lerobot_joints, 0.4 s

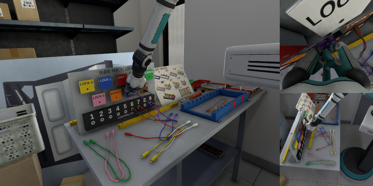R joints -35 52 94 87 -14 96, 673 349 163, 59 11 -80, -70 -42 -58, 24, tips 0 16 121, 12 2 145, -14 -20 76, 12 -15 98, -11 3 145. Torso joints 826. Base. Camera -134 502 386, 94 -23 -27, -25 -97 -7
{"j1.pos": -34.6, "j2.pos": 52.3, "j3.pos": 93.6, "j4.pos": 87.5, "j5.pos": -14.3, "j6.pos": 95.9, "grip.pos": 15, "thumb_x.pos": 0.0, "thumb_y.pos": 16.2, "thumb_z.pos": 121.2, "index_x.pos": 11.6, "index_y.pos": 1.9, "index_z.pos": 145.3, "middle_x.pos": -14.5, "middle_y.pos": -20.0, "middle_z.pos": 76.3, "ring_x.pos": 11.9, "ring_y.pos": -14.9, "ring_z.pos": 98.3, "little_x.pos": -11.3, "little_y.pos": 3.0, "little_z.pos": 144.8, "t1.pos": 826.1, "forward.pos": 0.0, "left.pos": 0.0, "turn_left.pos": 0.0}

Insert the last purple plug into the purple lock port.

{"j1.pos": -35.0, "j2.pos": 53.0, "j3.pos": 92.7, "j4.pos": 88.3, "j5.pos": -14.5, "j6.pos": 95.3, "grip.pos": 20, "thumb_x.pos": 0.0, "thumb_y.pos": 28.0, "thumb_z.pos": 101.1, "index_x.pos": -4.7, "index_y.pos": 1.3, "index_z.pos": 136.0, "middle_x.pos": -12.1, "middle_y.pos": -16.9, "middle_z.pos": 93.4, "ring_x.pos": 12.8, "ring_y.pos": -16.8, "ring_z.pos": 93.1, "little_x.pos": 4.8, "little_y.pos": 1.5, "little_z.pos": 135.8, "t1.pos": 826.1, "forward.pos": 0.1, "left.pos": 0.1, "turn_left.pos": 0.0}
